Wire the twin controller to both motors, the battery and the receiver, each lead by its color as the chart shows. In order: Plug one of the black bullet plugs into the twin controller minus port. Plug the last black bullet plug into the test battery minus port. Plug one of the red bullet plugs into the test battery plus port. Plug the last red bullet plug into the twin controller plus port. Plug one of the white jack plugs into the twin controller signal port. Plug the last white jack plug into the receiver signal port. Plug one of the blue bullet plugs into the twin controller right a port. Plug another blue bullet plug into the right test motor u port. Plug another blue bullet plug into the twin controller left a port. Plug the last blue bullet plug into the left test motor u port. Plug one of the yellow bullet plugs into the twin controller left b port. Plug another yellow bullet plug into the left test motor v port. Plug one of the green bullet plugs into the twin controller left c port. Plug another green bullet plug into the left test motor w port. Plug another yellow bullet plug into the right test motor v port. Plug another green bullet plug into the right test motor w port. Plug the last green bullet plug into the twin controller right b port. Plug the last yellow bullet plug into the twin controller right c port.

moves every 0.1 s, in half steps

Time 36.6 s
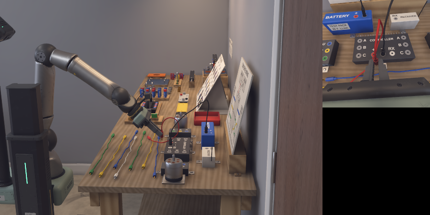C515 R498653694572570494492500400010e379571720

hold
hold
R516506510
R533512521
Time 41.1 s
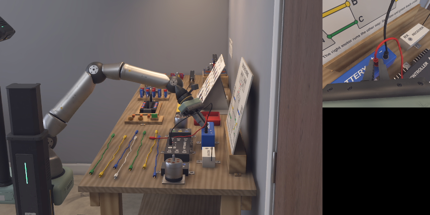C515 R546649707555569454436500423010e426596752

R500526500
R500526502
R498516500
R500506500502500502500
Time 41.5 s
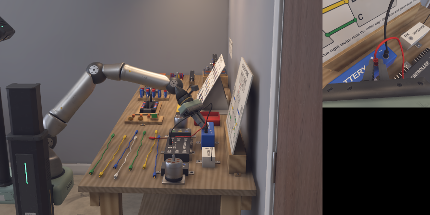C515 R546650707555570454436500423010e426596752

R500498500500500502500
R500496500
hold
hold
R500496500500500498511
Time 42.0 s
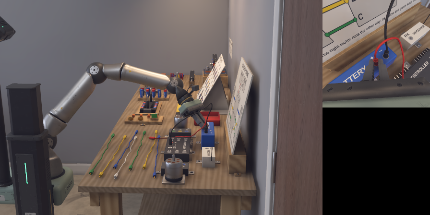C515 R546650707554570454436499423010e427597752

hold
R500496500500500500500
hold
R492494506
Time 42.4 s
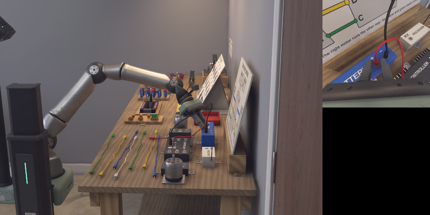C515 R546649707554570454436500423021e426596752

R480480517
R469470527504500508500
R461472533515498522500
R453474539523498531500
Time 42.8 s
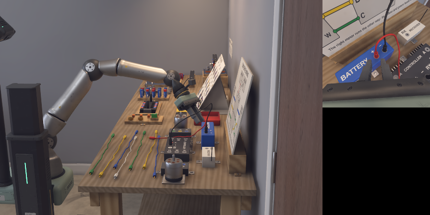C515 R540644713549576458436499423021e422592750

R441476550529496539500
R432486560533496545500
R428494558535496547500
R424504554535496547500
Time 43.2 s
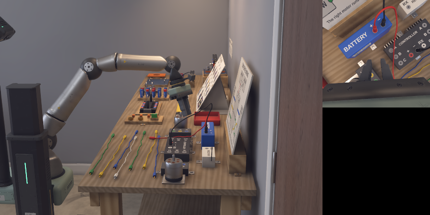C515 R526640724523595479439498421021e422590744

R417510544535496547500
R413516531535496549500
R410524515535496549500
R408530505535496547500
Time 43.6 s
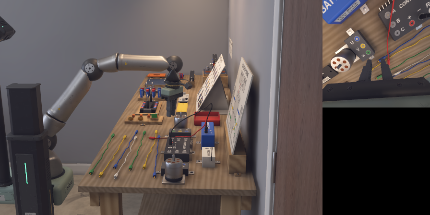C515 R507644731488599505443497418021e424590738

R410532501535496547500
R424538496533496545500
R444548496529496539500
R464550499523498529500
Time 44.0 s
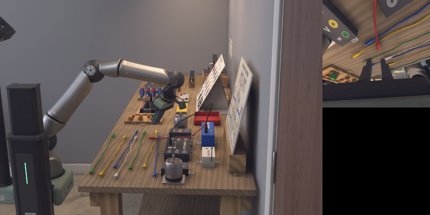C515 R490652731458587527446500416021e427591732

R480544499515500520500
R492530498506500512500
hold
hold
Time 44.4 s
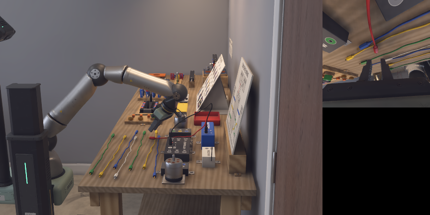C515 R488659731449580532446500416021e431595731

hold
R500502500
R500508500500498500497
R500520500500498498497
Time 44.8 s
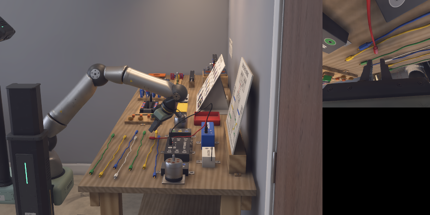C515 R488660731449580532447500415018e431595731

R500530498500498498500
R498532498
R500530500
R500522500
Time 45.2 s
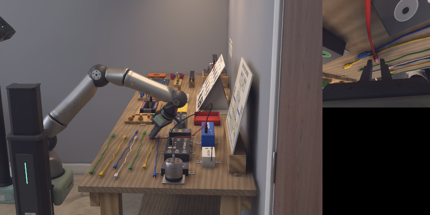C515 R488667731450580532447500415018e432596732

R500514500
hold
hold
R500500500500500500482
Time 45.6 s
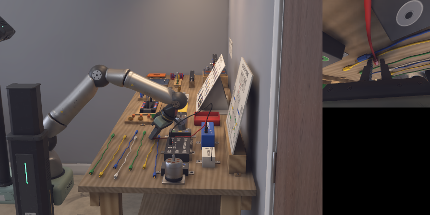C515 R488668731450580532447500415018e432596732

hold
hold
hold
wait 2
R500478500498498492500
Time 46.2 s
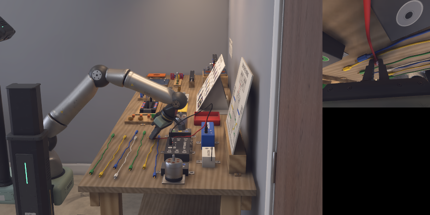C515 R488668731450580532447500415010e432596732

R500454500493494482500
R496434496489492472500
R494428490487490464500
R487426470487488454500
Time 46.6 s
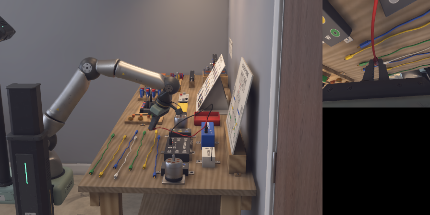C515 R487655730465591523453504412010e420586733

R482436446485488450500
R482458427482488448500
R490480416480486449500
R503490414480486449500
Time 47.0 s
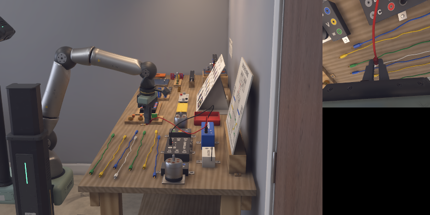C515 R484645715502600510465510407010e395574727

R520492417482486446500
R538498427482486446500
R554502440482486446500
R569508462482488448500
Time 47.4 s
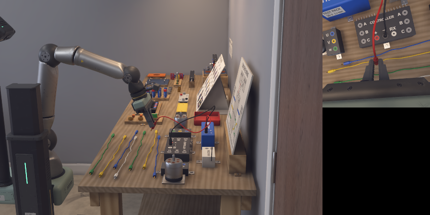C515 R491645699541591499479509403010e382571722

R575514480482488448500
R570522494485488452500
R556528496487490458500
R536532497491494472500
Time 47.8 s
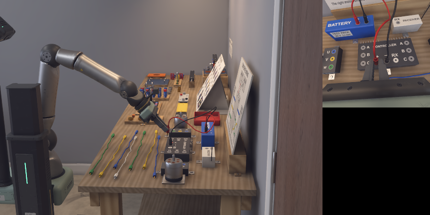C515 R506649696570571495490503400010e385572722

R518532497496498488500
R508520500498500496500
R502508500
hold
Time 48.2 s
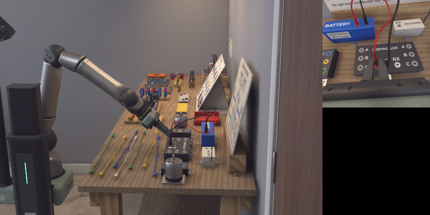C515 R508653696574567494491501400010e388572721

hold
R500502502500500496500
R498504502498500494500
R498506498
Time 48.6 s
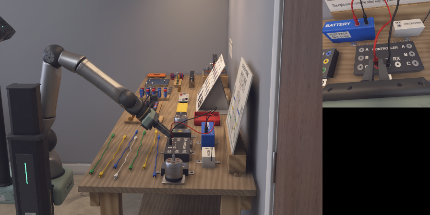C515 R508654696576565493491500400010e387572721

R500508500
R500512500
R500512500
R500512500
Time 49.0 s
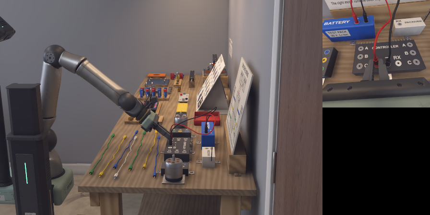C515 R508656696576565493491500400010e388572720

R500514500
R500518500
R500520500
R498522500500500504500
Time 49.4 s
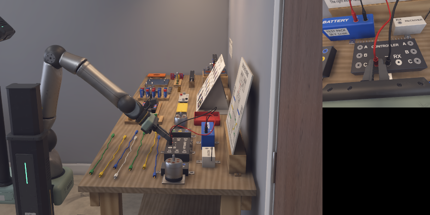C515 R508658696577564493491500400010e389572719

R498528500
hold
hold
R500508500502500502500
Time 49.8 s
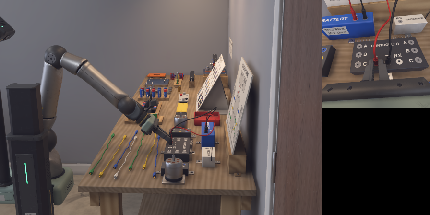C515 R508659696576564493491500400010e390573719

R500498500
hold
R500496500
hold
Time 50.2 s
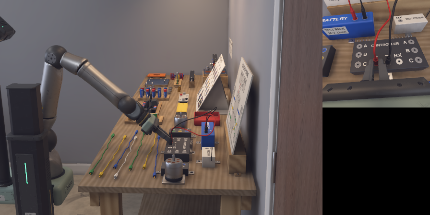C515 R508659696576565493491500400010e390573719

R500496500500500498500
hold
hold
R500496500500500500511
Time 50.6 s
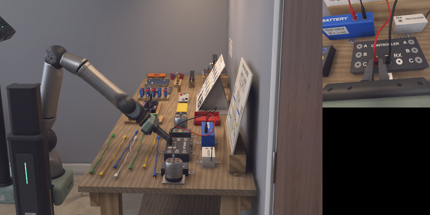C515 R508659696576565493491501400010e390573719

hold
hold
hold
R496498502
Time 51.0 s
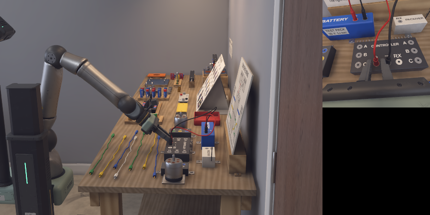C515 R508658696576565493491501400021e389573719

R480486505
R466474507
R470476507506504504500
R482486507512510510500
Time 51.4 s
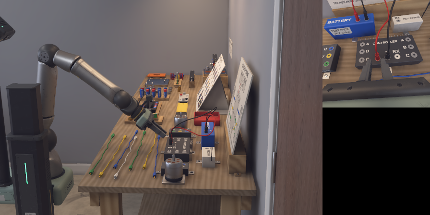C515 R502654697574567494489504401021e382571720

R486490506512512512500
R480488509516514516500
R472488515527522521500
R467486521533528525500
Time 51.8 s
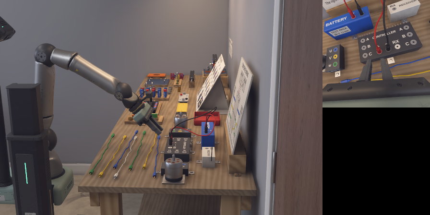C515 R497651700564577496474517405021e379571721

R463488527535530529500
R463492533537532531500
R465496539537532531500
R467498541537530531500
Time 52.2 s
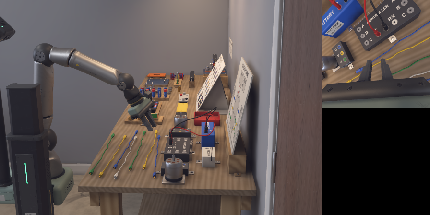C515 R489650707545589506447532421021e378570721

R469500543539530531500
R469500543539532531500
R469500541539532531500
R469500541537530531500
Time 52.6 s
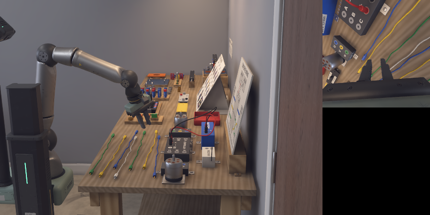C515 R482649717526593524422535448021e381571721

R469500541537530531500
R469500541539532529500
R469502541539532529500
R469506541537530531500
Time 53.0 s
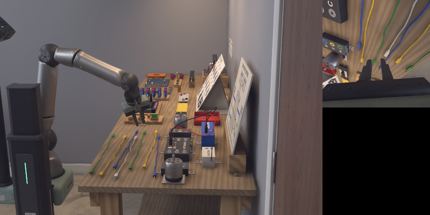C515 R475650726514588546406526478021e383571721

R471512539537530531500
R473522533537530529500
R479530525535528527500
R486534516529524523500
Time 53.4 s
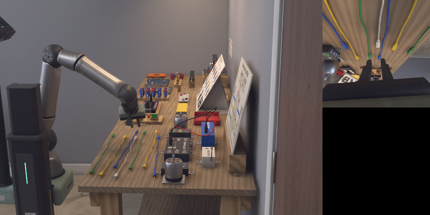C515 R469655732508575565400507505021e387572722

R494534510520516515500
R498528504512508508500
hold
R498504500
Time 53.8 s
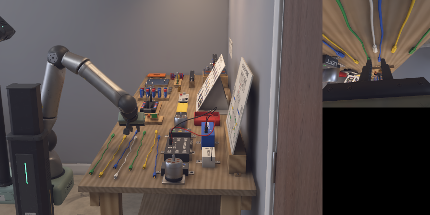C515 R469659733508570571401501511021e392573722

R500500500500500500500
hold
R500506500500500500497
R500524498500502502500
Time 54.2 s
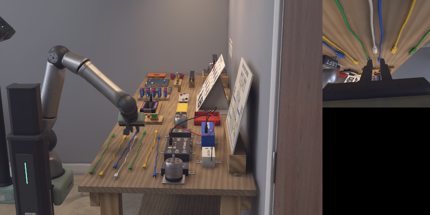C515 R469661733508570571401500511018e392573722

R500538496
R500538496498502500500e518506495
R500528498e512504494
R500514498
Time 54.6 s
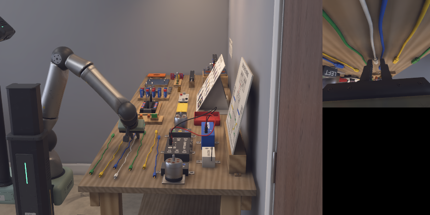C515 R469668733508571570401500512018e396574721

hold
R500504500500500500482
hold
R502502500
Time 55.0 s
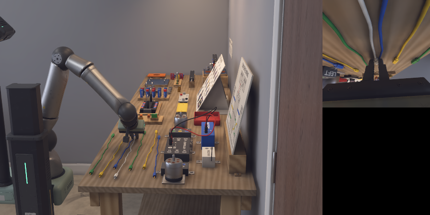C515 R469668733508570571401499512010e396574721

hold
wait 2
R502480500492494494500
R504454498484486488500
R506432494477478481500
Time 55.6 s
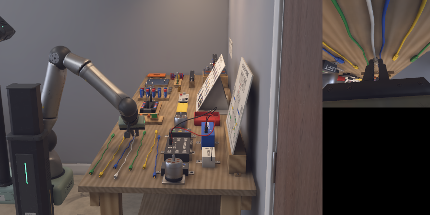C515 R469663732508574567400504507010e392573722

R512424484471472475500
R515430462467468473500
R520444441465466473500
R524464427463466471500
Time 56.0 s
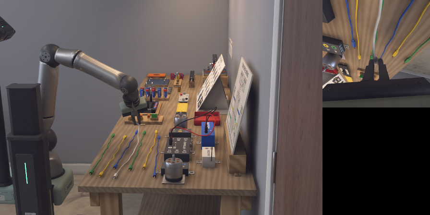C515 R473648724510586549405523480010e384571721

R526482423463466471500
R526490421463466471500
R524494421463466471500
R522494421463466469500
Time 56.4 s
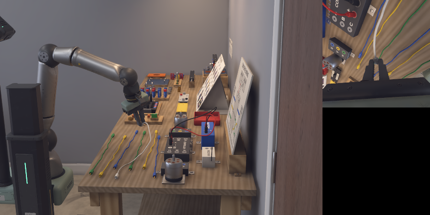C515 R478645707521594528421533448010e382571720

R524494421463466469500
R524494421463466471500
R528498425463466471500
R538502433463466471500
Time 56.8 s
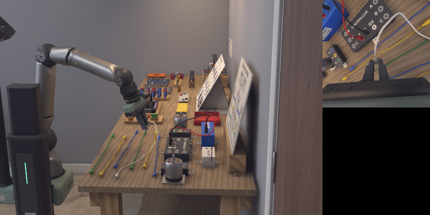C515 R484644690538592509447530421010e380571719

R552506442465466471500
R567512462465466469500
R573516482463466469500
R568522496467470473500
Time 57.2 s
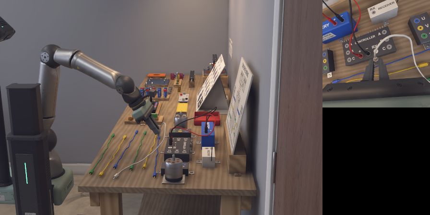C515 R498646681557582498476514404010e386572719

R556528500473474477500
R534532501482482485500
R518532499492492492500
R508520502498498496500
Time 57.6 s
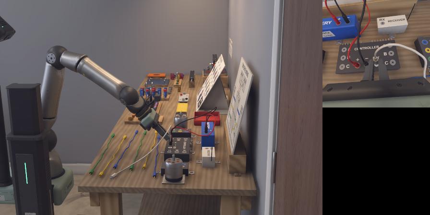C515 R506653680567574495490502400010e392573719

hold
hold
hold
R500504502498500496500
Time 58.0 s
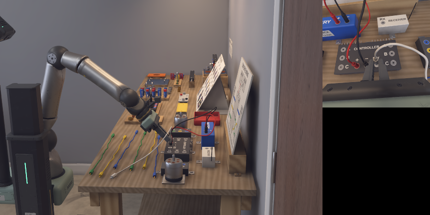C515 R506653680567574495490502400010e392573719

R502510504496500492500
R500512502498500494500
R500512500
R500514500
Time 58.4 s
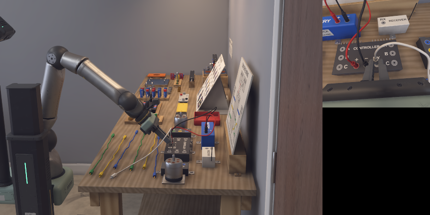C515 R507656681570571494490501400010e392573718

R500514500
R498518502
R498522502
R498522502500498504500
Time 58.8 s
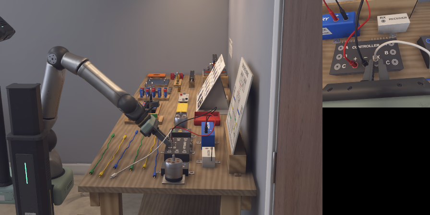C515 R507658681571570493490500400010e393573718

R498526502502498506500
R498526502502500506500
R498516502
R498506502
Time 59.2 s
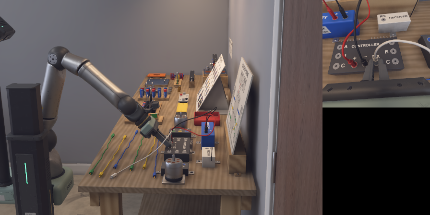C515 R507659681571570493490500400010e393574717

R500498502502500504500
R500496502
R500496502500498500500
hold
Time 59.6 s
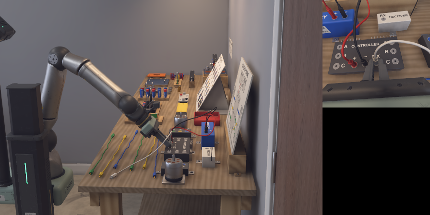C515 R507659681570571494491500400010e394574718

hold
R500496502500500500511
hold
hold
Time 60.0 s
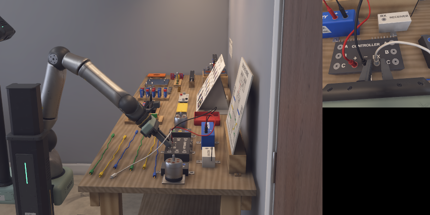C515 R507659681570571494491500400021e393574718

hold
R496498500
R482484499
R466470499
